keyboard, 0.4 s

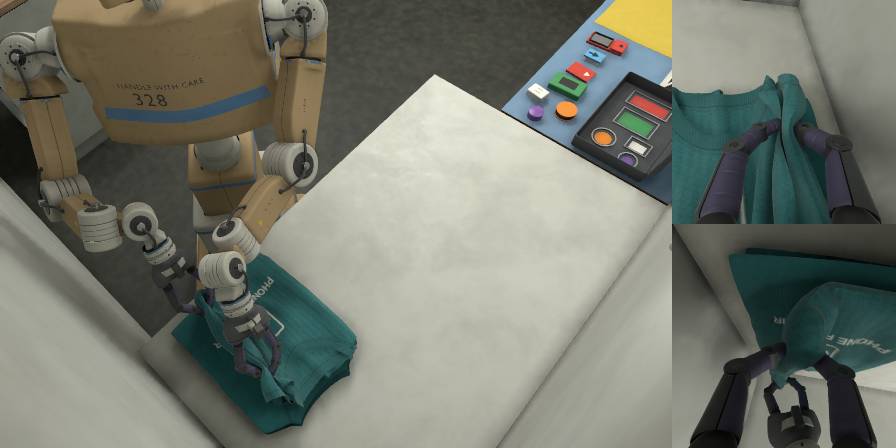R -354 1047 391, 36 79 -49, 68 14 72, 3, tips 0 -3 145, 0 16 145. L -203 1048 256, 27 73 -63, -77 -23 -59, 2, tips 0 11 145, 0 -8 146. Base. Camera 1163, -5 87 49, 100 6 0

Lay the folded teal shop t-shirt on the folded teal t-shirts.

R> a5 f19 s5 i2 e1 j3 x3 L> a6 f19 s5 e2 l1 x2
